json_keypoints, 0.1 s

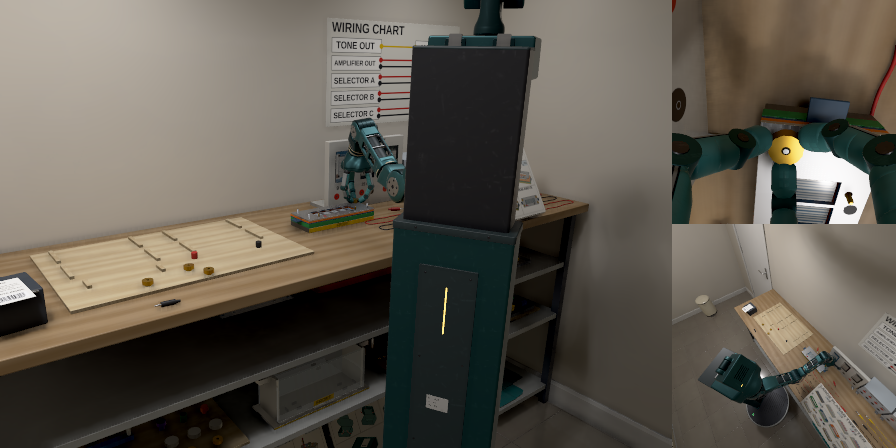R 447 449 58, 0 0 -100, -79 -62 0, 21, tips 0 -18 150, 18 10 151, -15 9 151. Base. Camera -1172 -204 503, 87 39 -29, 41 -91 2
{"arm": {"points": [446.9, 449.0, 177.7, 463.2, 462.0, 57.7, 430.8, 436.6, 57.6], "thumb": [0.0, -18.4, 149.9], "index": [17.8, 10.3, 150.9], "middle": [-15.3, 8.8, 151.3]}, "base": [0.0, 0.0, 0.000]}

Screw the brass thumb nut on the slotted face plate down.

{"arm": {"points": [448.3, 448.6, 177.6, 465.5, 462.2, 57.6, 430.8, 435.4, 57.6], "thumb": [0.0, -20.9, 149.4], "index": [19.8, 11.8, 150.5], "middle": [-16.8, 9.3, 150.3]}}
